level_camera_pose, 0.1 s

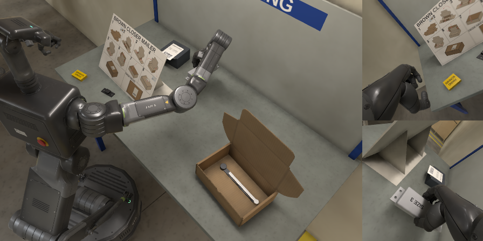R 101 970 1025, 9 99 -10, -67 14 73, 48, tips 15 16 124, 20 79 125, 4 79 126, -13 90 122, -27 84 110. L -617 945 1132, 10 99 10, -68 14 -72, 14, tips 17 -27 106, 17 -68 108, 6 -44 74, -10 -40 66, -21 -39 59. Base. Camera 1107, 0 80 60, 100 0 0
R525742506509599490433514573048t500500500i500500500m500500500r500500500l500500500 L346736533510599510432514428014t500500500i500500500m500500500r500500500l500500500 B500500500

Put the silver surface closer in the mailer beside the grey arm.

R521742501509599489436514576034t501542485i500475494m501485495r501495500
